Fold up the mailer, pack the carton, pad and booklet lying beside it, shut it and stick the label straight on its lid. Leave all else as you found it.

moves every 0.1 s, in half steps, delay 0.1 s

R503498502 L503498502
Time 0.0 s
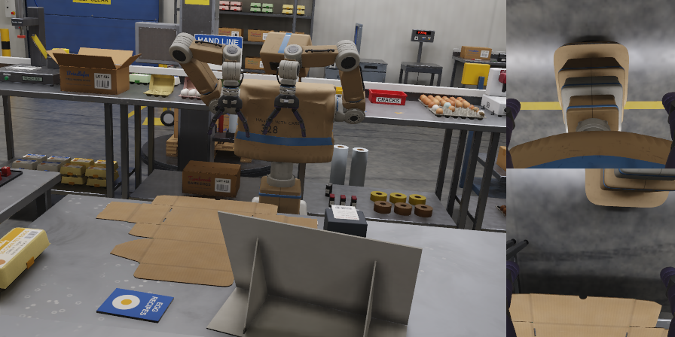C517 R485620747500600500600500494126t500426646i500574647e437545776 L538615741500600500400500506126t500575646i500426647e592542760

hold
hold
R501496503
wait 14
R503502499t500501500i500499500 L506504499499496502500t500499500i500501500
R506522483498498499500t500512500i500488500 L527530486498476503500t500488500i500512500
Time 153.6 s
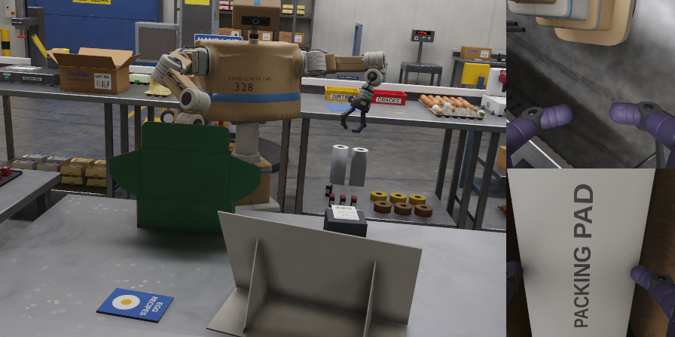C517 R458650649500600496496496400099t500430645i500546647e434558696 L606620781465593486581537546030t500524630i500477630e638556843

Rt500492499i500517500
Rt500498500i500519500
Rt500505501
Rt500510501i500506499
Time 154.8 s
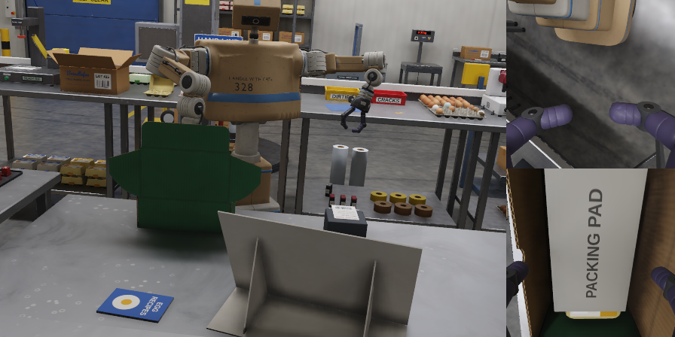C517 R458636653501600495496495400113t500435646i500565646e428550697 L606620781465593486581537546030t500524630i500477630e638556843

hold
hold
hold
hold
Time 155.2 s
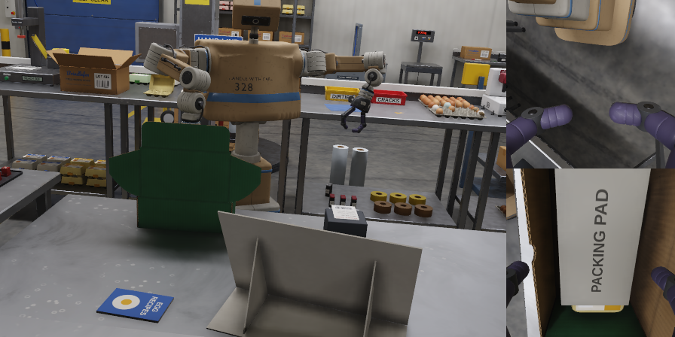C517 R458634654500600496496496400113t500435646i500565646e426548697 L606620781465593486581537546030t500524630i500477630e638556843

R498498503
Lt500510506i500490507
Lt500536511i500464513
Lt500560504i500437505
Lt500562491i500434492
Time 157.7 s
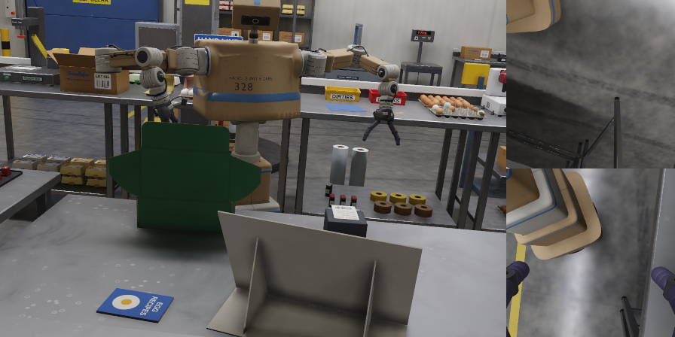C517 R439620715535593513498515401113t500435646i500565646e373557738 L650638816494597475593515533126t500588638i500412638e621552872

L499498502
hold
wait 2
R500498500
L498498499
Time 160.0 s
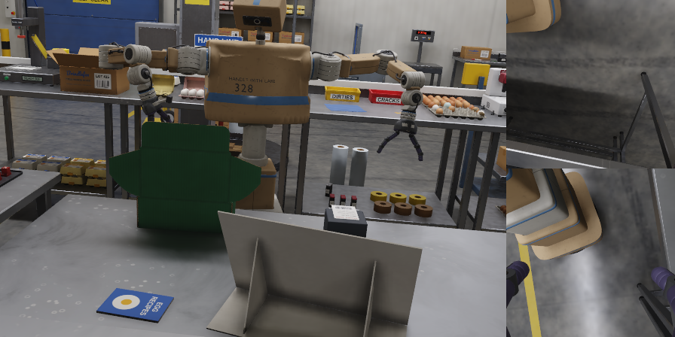C517 R425620725538593503469515406113t500435646i500565646e368557763 L657638759486597478599515504126t500588638i500412638e644552824

B524507431
B524507429
B526508424
B526508422
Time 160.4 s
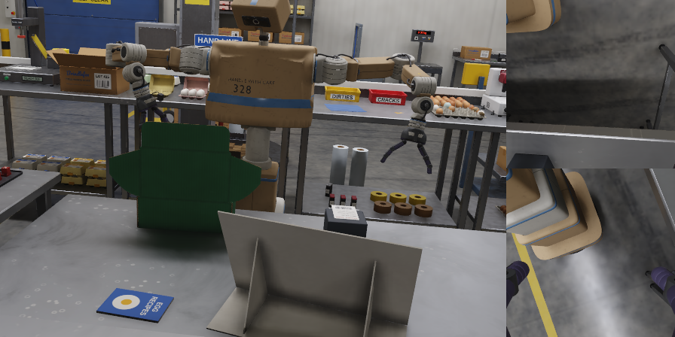C517 R418620733537593495451515414113t500435646i500565646e370557783 L651638719482597482597515483126t500588638i500412638e653552787

B527508419
B528509418
L499496502 B529509417
B530509413
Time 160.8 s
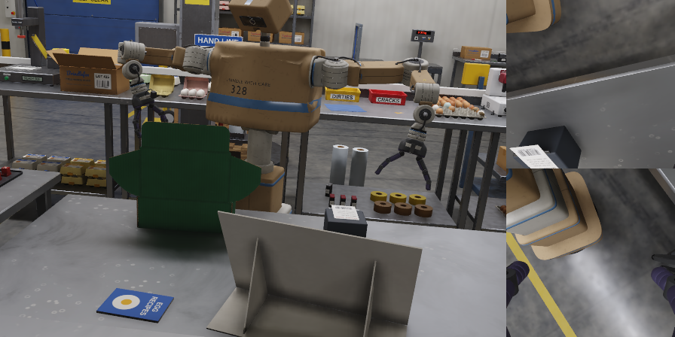C517 R412620744535593487434515426113t500435646i500565646e377557804 L638638682479597486592515463126t500588638i500412638e652552742

B530509413
B530509412
B529508414
B529508414
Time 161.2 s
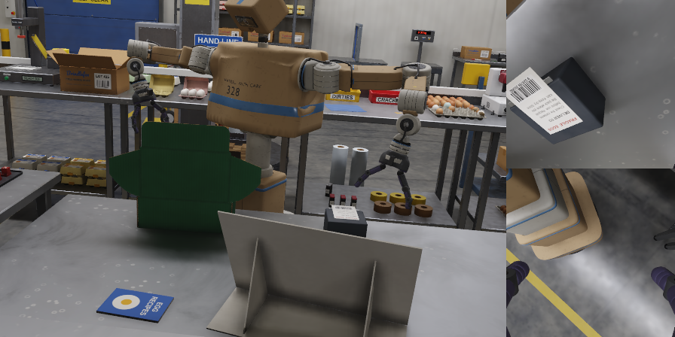C517 R408620759530593477415515449113t500435646i500565646e390557826 L606638635475597493577515438126t500588638i500412638e640552694

B530509412
B530509414
B530509413
B528508416
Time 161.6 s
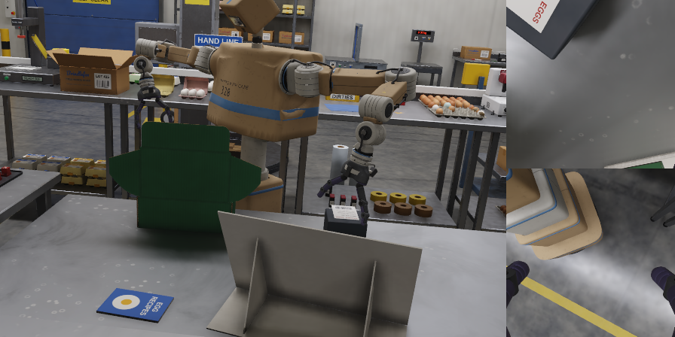C517 R409620774523593470405515472113t500435646i500565646e408557843 L568638603474597499559515421126t500588638i500412638e616552651

B528508417
B527508421
B527508423
B526508425
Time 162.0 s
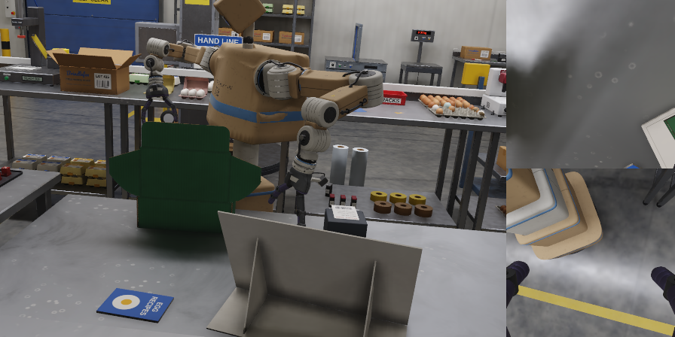C517 R412620786517593466401515493113t500435646i500565646e428557854 L531638585475597505541515410126t500588638i500412638e583552618

B524508428
B522507433
B521506437
B521506439
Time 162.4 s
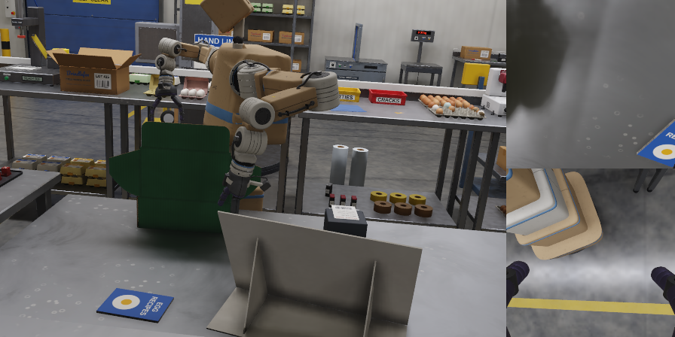C517 R417620796509593463402515514113t500435646i500565646e448557860 L491638574476597510521515403126t500588638i500412638e550552596

B519506445
B517506449
B516506453
B514505459
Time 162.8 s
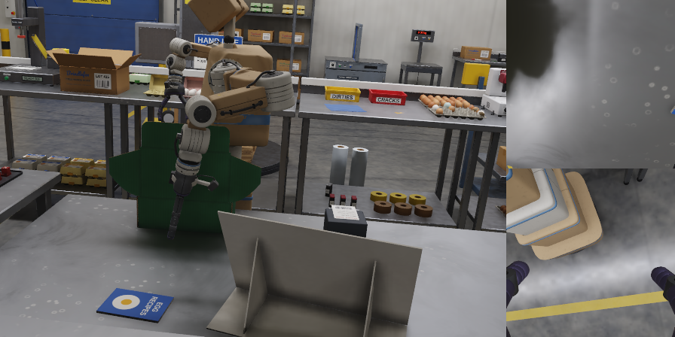C517 R423620804503593462406515531113t500435646i500565646e464557861 L458638573478597514504515401126t500588638i500412638e519552584

B512504464
B510503469
B509503474
B507502480
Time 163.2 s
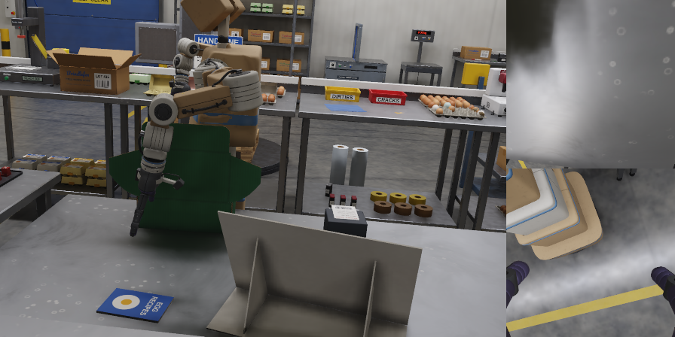C517 R428620809498593462410515542113t500435646i500565646e475557861 L435638575480597516492515401126t500588638i500412638e499552579

B505502485
B503501491
hold
hold
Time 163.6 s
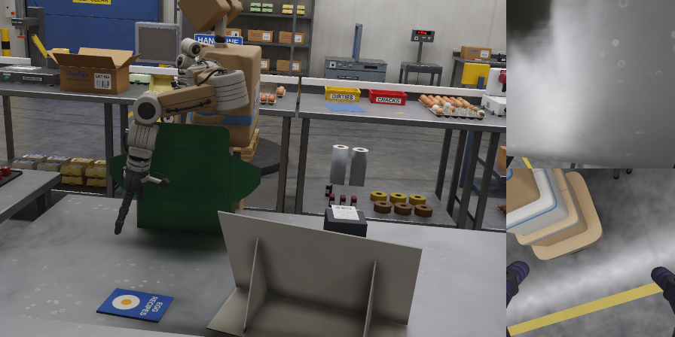C517 R430620810497593462412515545113t500435646i500565646e480557860 L427638576481597517488515402126t500588638i500412638e490552578

hold
hold
hold
L512482453507502504500
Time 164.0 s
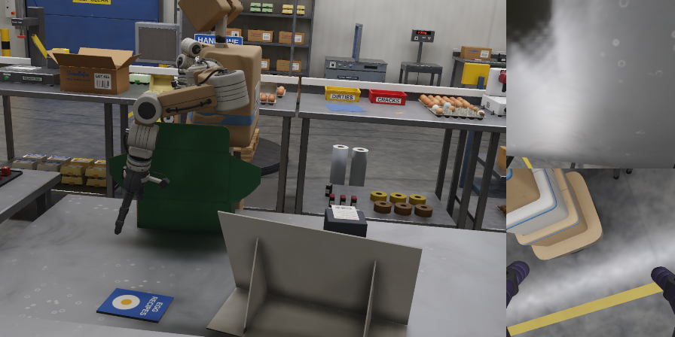C517 R430620810497593462412515545113t500435646i500565646e479557860 L427638577481597517488515402126t500588638i500412638e490552578

L526468408513506510500
L545480389511506509500
L555502391505506503500
L564516392
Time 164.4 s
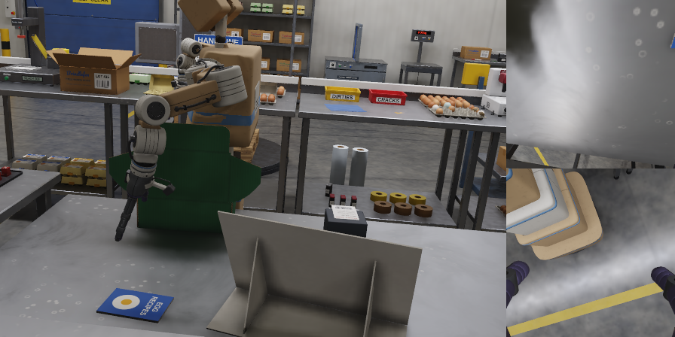C517 R430620810497593462412515545113t500435646i500565646e479557860 L432634562477594524484521403126t500588638i500412638e488549577

L566524400496504495500
L569528399492504490500
L563528405488504485500
L541518426484504481500
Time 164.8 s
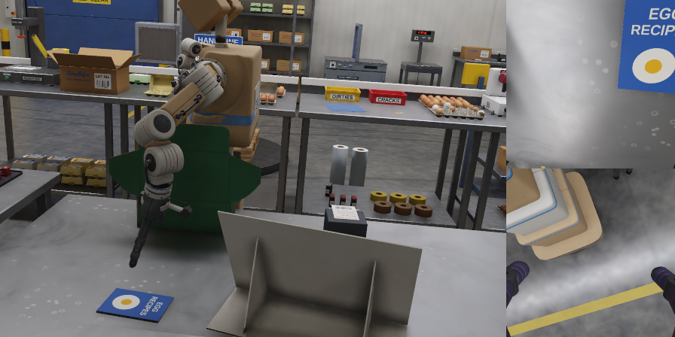C517 R430620810497593462412515545113t500435646i500565646e480557860 L448640537481595524481520404126t500588638i500412638e472551574

L519506453482504480500
L511500467480502479500
L507498469480502479500
L504498479486502484500
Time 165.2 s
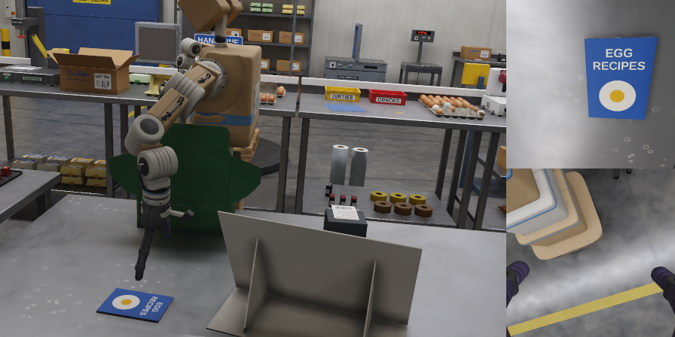C517 R430620810497593462412515545113t500435646i500565646e480557860 L453642526496599512481511402126t500588638i500412638e461556574

L501498491
hold
hold
Li500501502
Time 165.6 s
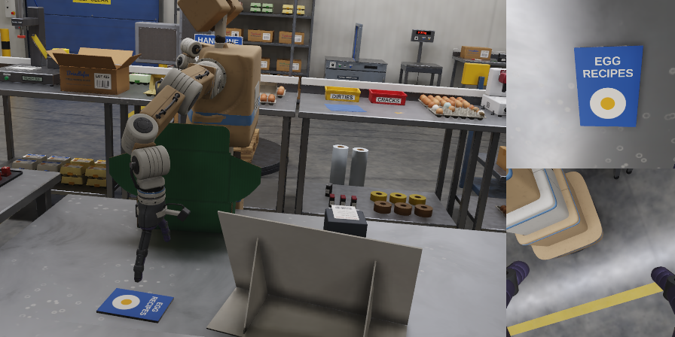C517 R430620810497593462412515545113t500435646i500565646e479557860 L453642524502600508481508402126t500588638i500412638e460554575

Li500515509
Li500524509
Li500525509
Li500519505
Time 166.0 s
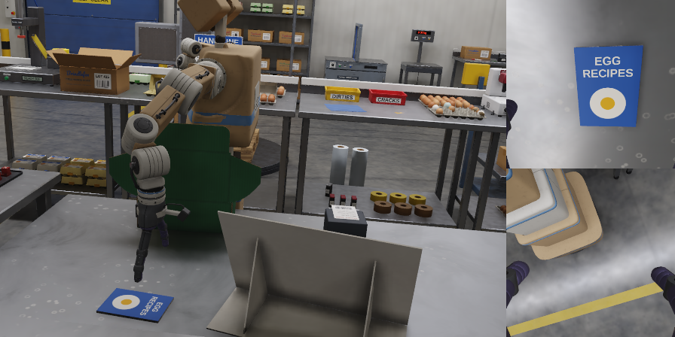C517 R430620810497593462412515545113t500435646i500565646e479557860 L453642524501600508481508402126t500588638i500429646e460554575

Li500516502
Li500513500
Li500510499
Li500510498
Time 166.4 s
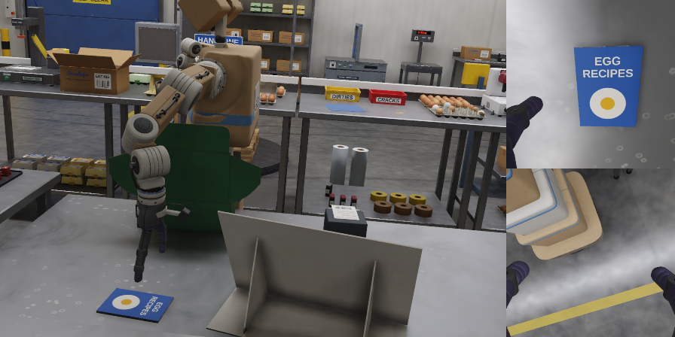C517 R430620810497593462412515545113t500435646i500565646e479557860 L453642524501600508481508402123t500588638i500448649e460554575

Li500508498
hold
hold
L507524500
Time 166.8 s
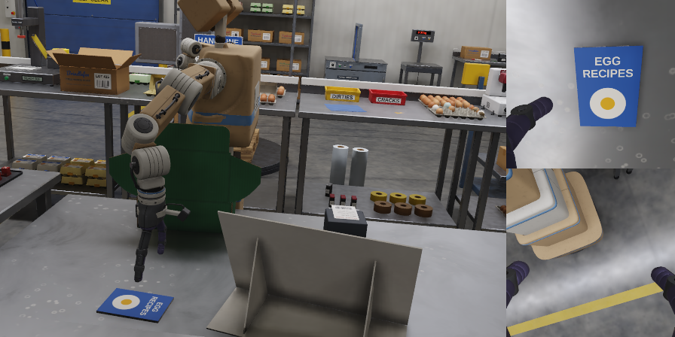C517 R430620810497593462412515545113t500435646i500565646e479557860 L453642524501600508481508402115t500588638i500457647e460554575

L513550501
L516562501
L512558500
L497552505
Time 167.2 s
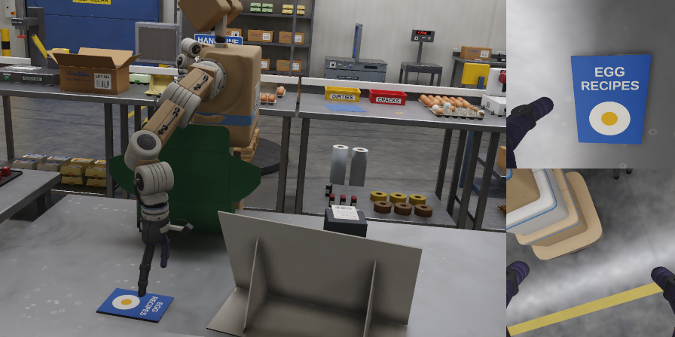C517 R430620810497593462412515545113t500435646i500565646e479557860 L455653524501600508481508402114t500588638i500457647e459562575

L477540511
L463532515
L458528514
L462530512
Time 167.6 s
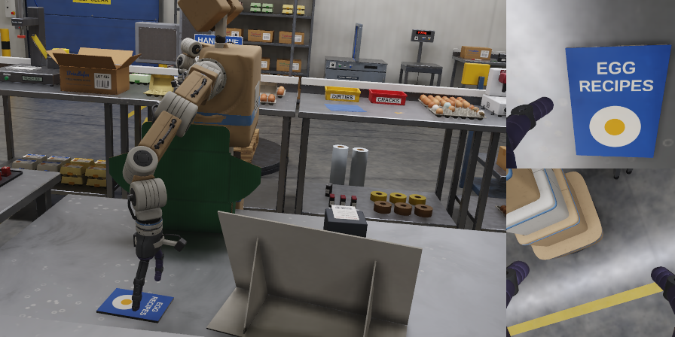C517 R430620810497593462412515545113t500435646i500565646e479557860 L450662526501600508481508402114t500588638i500457647e457568576

L471532508
L490532505
L499526502
L502514501
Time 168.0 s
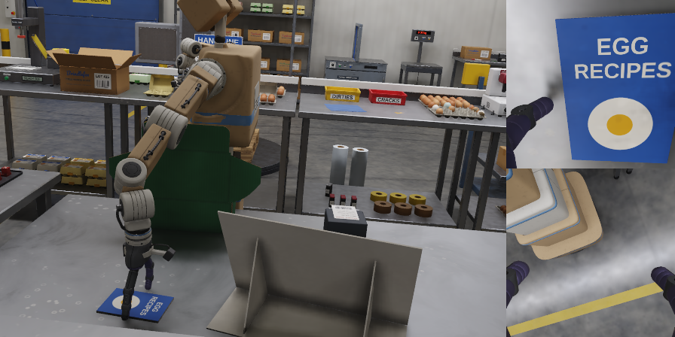C517 R430620810497593462412515545113t500435646i500565646e480557860 L445669528502600508481508402114t500588638i500457647e451578579

hold
Li500501501
hold
Lt500490505i500505501
Lt500476509
hold
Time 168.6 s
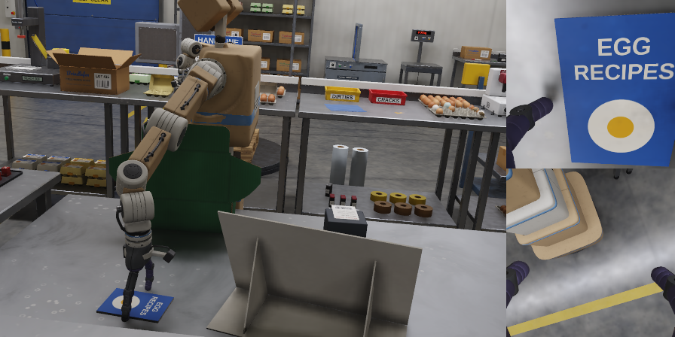C517 R430620810497593462412515545113t500435646i500565646e480557860 L445669528501600508481508402114t500588638i500457646e451580580

Lt500479507i500505500
Lt500482505i500505500
Lt500483504
Lt500488504i500501500
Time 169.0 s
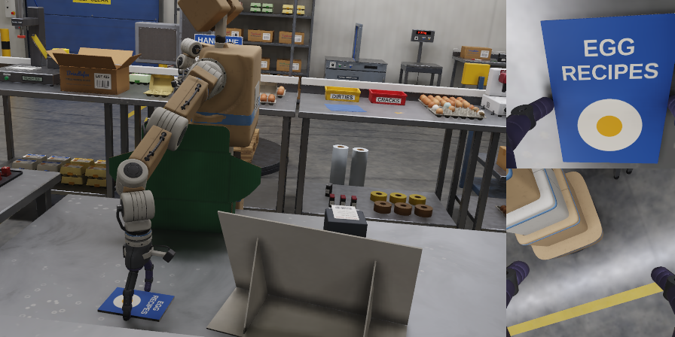C517 R430620811497593462412515545113t500435646i500565646e480557860 L445669526501600505481505402102t500577642i500458647e451579579

Lt500486505i500507500
Lt500484505i500512499
Li500513499
Lt500483504i500514499
Lt500482504
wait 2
L503504514
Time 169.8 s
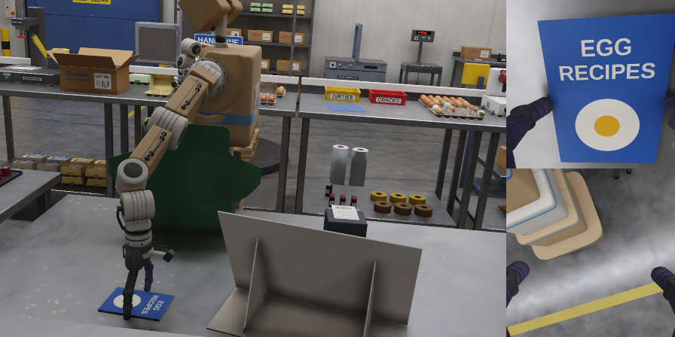C517 R430620811497593462412515545113t500435646i500565646e479557860 L444669526501600505481505402099t500574643i500458646e451579579

L503498514
L503492514
L503484511t500486503
L503468507t500488503i500511499
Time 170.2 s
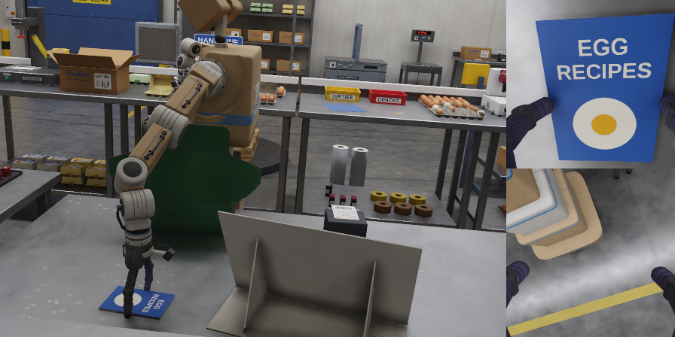C517 R430620810497593462412515545113t500435646i500565646e479557860 L444668527501600506481506402093t500569645i500459646e452577579

L502450504
L503436502
L505436503
L504458505
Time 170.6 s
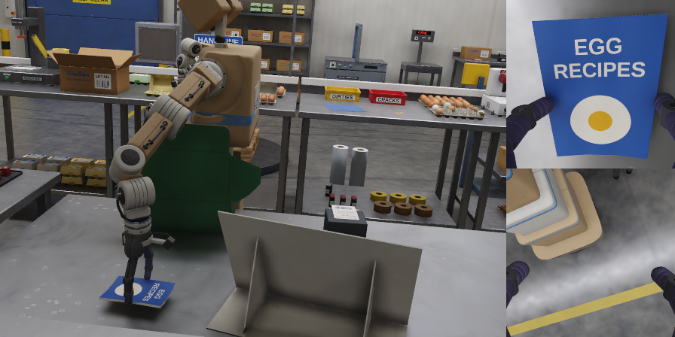C517 R430620810497593462412515545113t500435646i500565646e480557860 L444659527501600507481507402092t500566646i500458647e452569577

hold
hold
hold
L475466518500484507500
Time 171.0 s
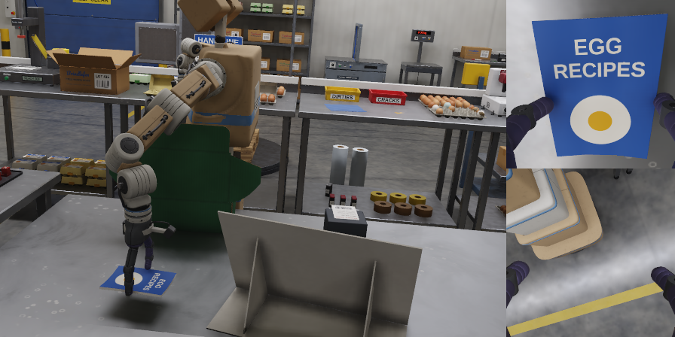C517 R430620810497593462412515545113t500435646i500565646e480557860 L445654527501600507481508402092t500566646i500458647e452567576

L449434534501468514500
L437418548504460517500
L439424554504458517500
L436430559504454517500e574462501
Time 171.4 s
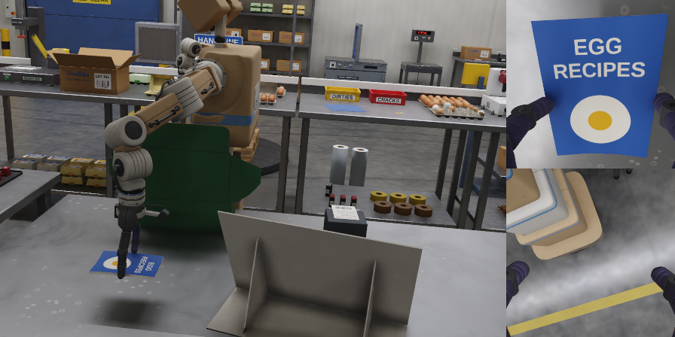C517 R430620810497593462412515545113t500435646i500565646e480557860 L435644533492599508499508400092t500566646i500458647e462557574

L439440561505454515500e559468503
L463464541506470509500e531478503
L487486518504488505500
hold
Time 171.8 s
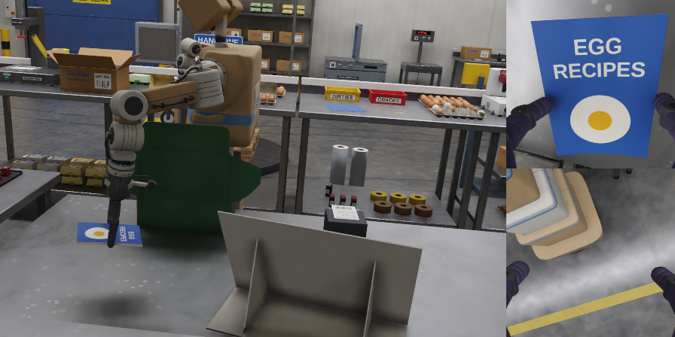C517 R430620810497593462412515545113t500435646i500565646e479557860 L423633544481598506527511404092t500566646i500458647e475551575

hold
hold
B499497505
L501496503 B498491513
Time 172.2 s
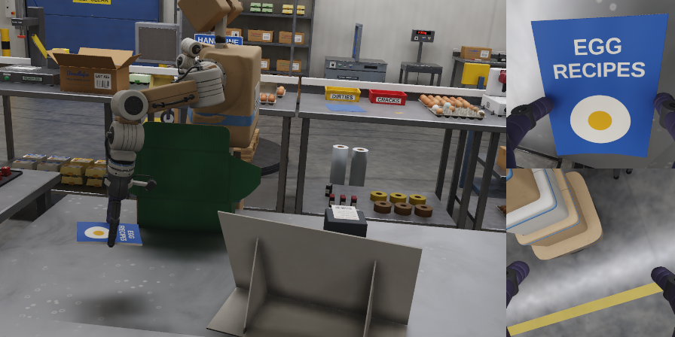C517 R430620810497593462412515545113t500435646i500565646e479557860 L423633544481598506528512405092t500566646i500458647e475551575

B497485523
B496479533
B495474542
B493467552
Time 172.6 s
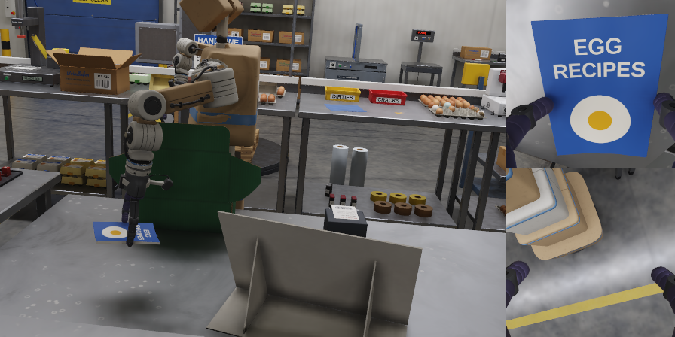C517 R426620813499593462409515539113t500435646i500565646e472557865 L435633546480598505534512407092t500566646i500458647e486550580

B493462559
B492458566
B492456571
B492451577
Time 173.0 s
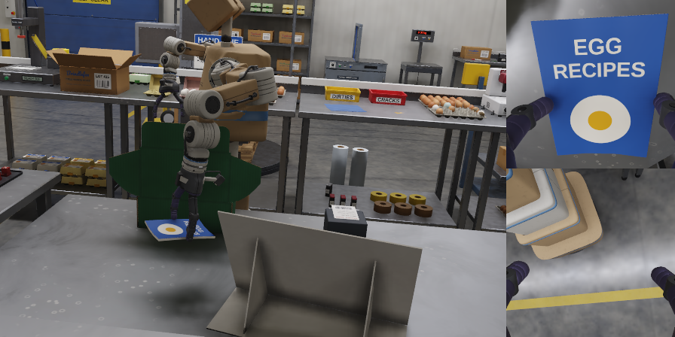C517 R414620818505593463404515524113t500435646i500565646e451557877 L468633557480598502549512414092t500566646i500458647e512550599

B492449579
B491449580
B491447584
B491448583
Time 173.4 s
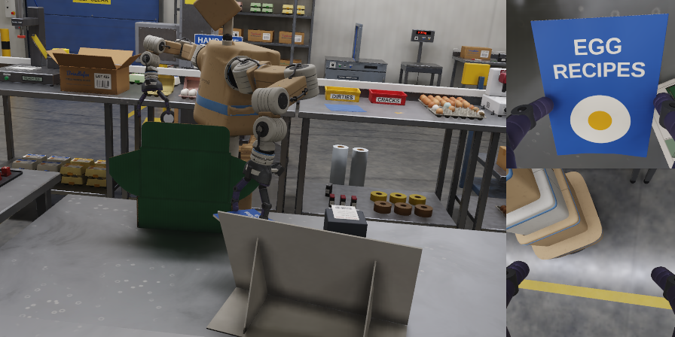C517 R397620821514593465401515501113t500435646i500565646e418557888 L510633580480598497568512427092t500566646i500458647e542551631

B492450579
B492450578
B492452575
B492457567
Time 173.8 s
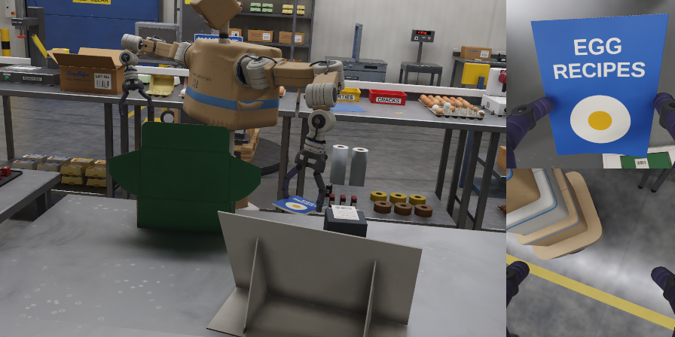C517 R378620820522593469404515477113t500435646i500565646e383557890 L547633613481598492583512446092t500566646i500458647e566551671

B492460563
B493464556
B494470548
B495476538
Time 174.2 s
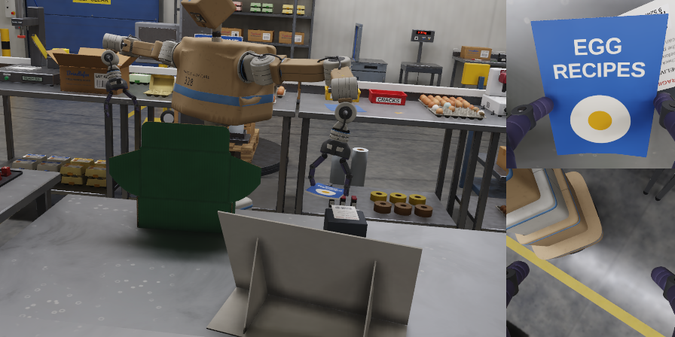C517 R364620817527593474410515459113t500435646i500565646e356557886 L568633646483598489592512462092t500566646i500458647e577551705

B496482529
B498488520
B499494510
hold
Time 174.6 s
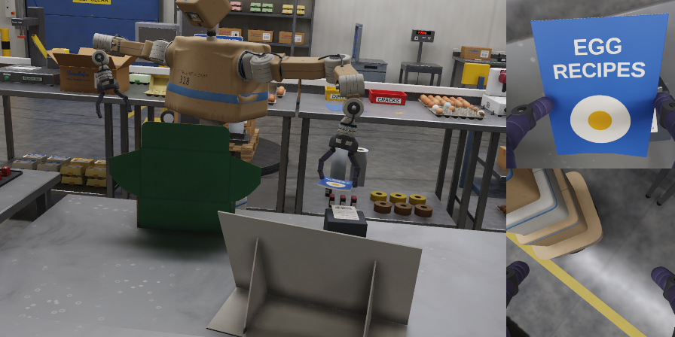C517 R358620814530593476414515452113t500435646i500565646e343557882 L576632661484598487595512470092t500566646i500458647e580551722

hold
Lt500492501i500513499
hold
hold
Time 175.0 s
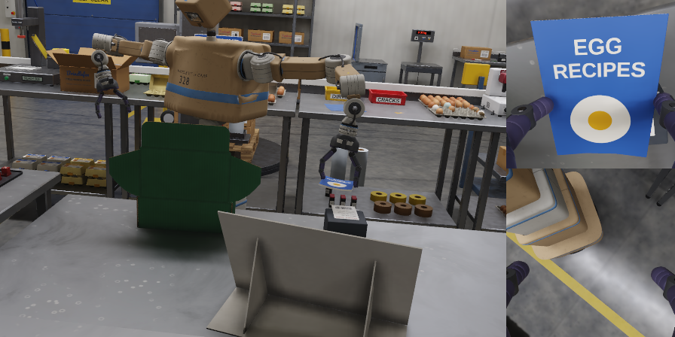C517 R358620813530593477414515451113t500435646i500565646e343557882 L577633663484598487595512471092t500566646i500457647e580551723

L451480507499474506500
L402464510498446511500e518490539
L382464509500438512500e510492522
L376476503503438514500e497500493
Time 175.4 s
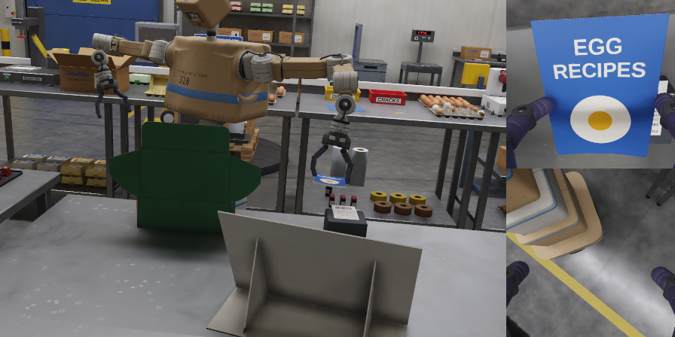C517 R358620813530593477414515451113t500435646i500565646e343557882 L567630663483597483598515490092t500566645i500458647e582550727

L373486500506438513500e487506471
L375494501509440512500e475518449
L375498501510442511500
L379500498511446509500
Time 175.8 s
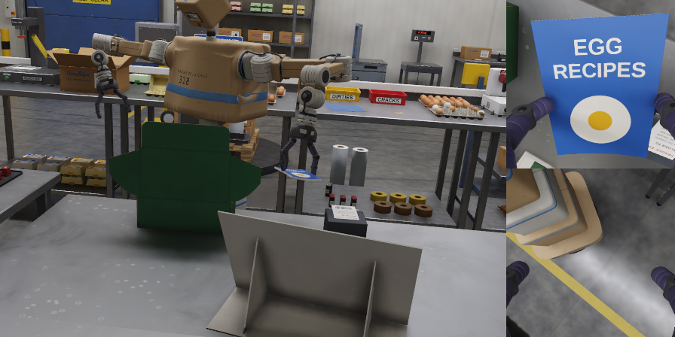C517 R358620813530593477414515451113t500435646i500565646e343557882 L540627663484597480591522535092t500566645i500458647e579552721

L392502500512454507500
L404504500510460506500
Re500502500 L407504499510460504500e431514432
Re498504499 L397504495511456502500e412496425
